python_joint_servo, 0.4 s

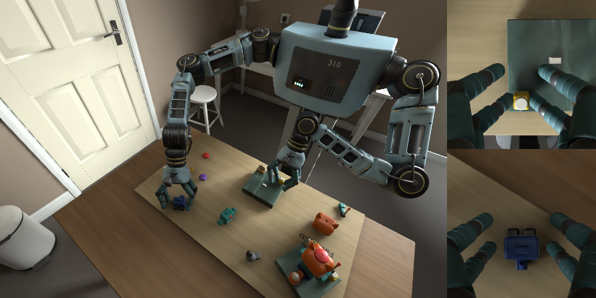R joints 71 45 -86 81 -105 51 -82, 617 -200 53, 40 25 -88, 51 -86 0, 59, tips 19 -38 131, 19 38 131, -19 38 131, -19 -38 131. L joints 36 25 -71 130 -158 108 -13, 354 38 66, 39 -1 -92, -2 -100 0, 34, tips 19 25 131, 19 -25 131, -19 -15 129, -19 15 129. Torso joints 674. Base. Camera 814 119 650, -58 -41 -71, -58 81 1
right.servo_j([1.240, 0.785, -1.500, 1.419, -1.841, 0.887, -1.437])
right.gripper.move(0.059)
right.move_thumb(0.019, -0.038, 0.131)
right.move_index(0.019, 0.038, 0.131)
right.move_middle(-0.019, 0.038, 0.131)
right.move_ring(-0.019, -0.038, 0.131)
left.servo_j([0.624, 0.444, -1.232, 2.263, -2.765, 1.884, -0.221])
left.gripper.move(0.034)
left.move_thumb(0.019, 0.025, 0.131)
left.move_index(0.019, -0.025, 0.131)
left.move_middle(-0.019, -0.015, 0.129)
left.move_ring(-0.019, 0.015, 0.129)
torso.move(0.674)
base.move(0.000, 0.000, 0.000)

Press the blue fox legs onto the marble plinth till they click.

right.servo_j([1.232, 0.778, -1.503, 1.409, -1.844, 0.876, -1.440])
right.gripper.move(0.060)
right.move_middle(-0.019, 0.037, 0.130)
left.servo_j([0.660, 0.463, -1.275, 2.244, -2.741, 1.843, -0.189])
left.gripper.move(0.035)
left.move_index(0.019, -0.026, 0.131)
left.move_middle(-0.019, 0.000, 0.122)
left.move_ring(-0.019, -0.001, 0.122)
